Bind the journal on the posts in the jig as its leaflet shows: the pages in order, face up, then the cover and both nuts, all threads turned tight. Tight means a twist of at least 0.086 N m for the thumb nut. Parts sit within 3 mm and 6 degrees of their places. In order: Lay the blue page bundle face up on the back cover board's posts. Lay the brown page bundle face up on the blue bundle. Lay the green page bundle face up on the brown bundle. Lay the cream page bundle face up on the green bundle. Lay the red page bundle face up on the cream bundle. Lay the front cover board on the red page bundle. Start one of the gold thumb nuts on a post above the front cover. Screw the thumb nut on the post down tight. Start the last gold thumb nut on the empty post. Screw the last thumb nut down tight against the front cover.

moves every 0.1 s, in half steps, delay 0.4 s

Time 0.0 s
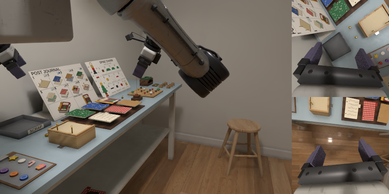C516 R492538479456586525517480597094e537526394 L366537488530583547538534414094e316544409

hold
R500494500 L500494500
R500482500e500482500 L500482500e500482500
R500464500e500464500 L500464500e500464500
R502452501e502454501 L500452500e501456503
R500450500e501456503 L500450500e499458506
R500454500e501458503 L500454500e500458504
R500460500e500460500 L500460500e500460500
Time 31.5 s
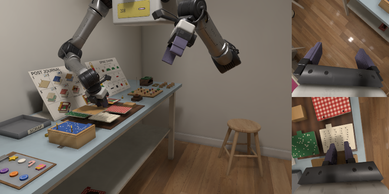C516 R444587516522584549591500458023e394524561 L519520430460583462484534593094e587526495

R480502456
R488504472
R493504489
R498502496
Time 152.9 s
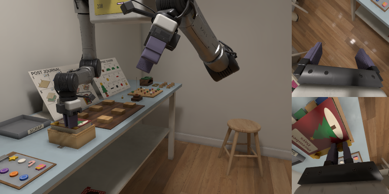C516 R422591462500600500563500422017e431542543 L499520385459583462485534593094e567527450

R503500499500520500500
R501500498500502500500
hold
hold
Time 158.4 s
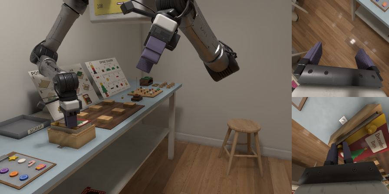C516 R422591462500600500459500591017e377528527 L499520385459583462485534593094e567527450

R501500498500608500500
R501500498500610500500
R501500498500608500500
R501500498500608500500
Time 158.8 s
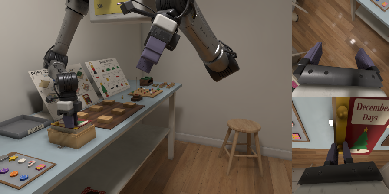C516 R422591462500600500529500596017e385533533 L499520385459583462485534593094e567527450

R501500498500608500500
R501500498500610500500
R499500497500608500500
R499500497500608500500
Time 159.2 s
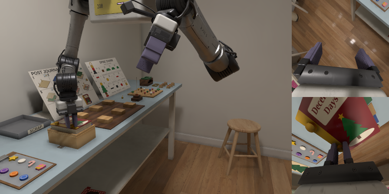C516 R422591462500600500590500543017e398538540 L499520385459583462485534593094e567527450

R499500497499608502500
R499500497499608502500
R499500497500608500500
R499500497500608500500
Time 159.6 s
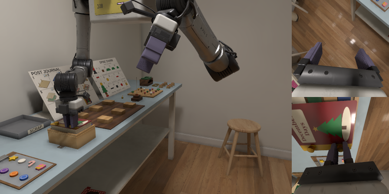C516 R423591462500600500593500463017e416542543 L499520385459583462485534593094e567527450

R499500497500600500510
R499500497500562500506
hold
hold
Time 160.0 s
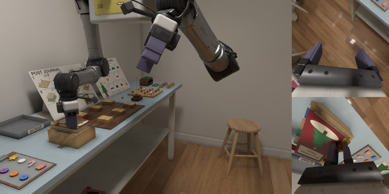C516 R423591462500600500526500403017e441541541 L499520385459583462485534593094e567527450

hold
R500500500500500500500
R502500501
hold
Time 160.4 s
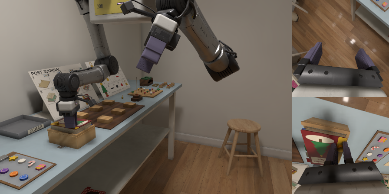C516 R422591462500600500498500400023e448540539 L499520385459583462485534593094e567527450

hold
hold
hold
R500500500500454500500
R498500499500408500500
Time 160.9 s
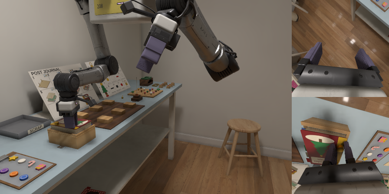C516 R423591462500600500498500400023e448540539 L499520385459583462485534593094e567527450

R495500501500392500500
R500500500500390500500e401508514
R502500501500390500500
R497500501501390498500
R498500499501392498500
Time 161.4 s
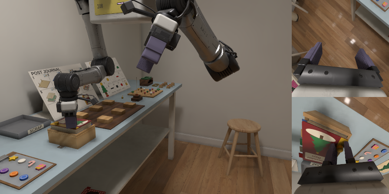C516 R422591462500600500541500409023e436542542 L499520385459583462485534593094e567527450

R500500500500392500500
R500500500501392498500
R500500500501392498500
R498500499499392497500
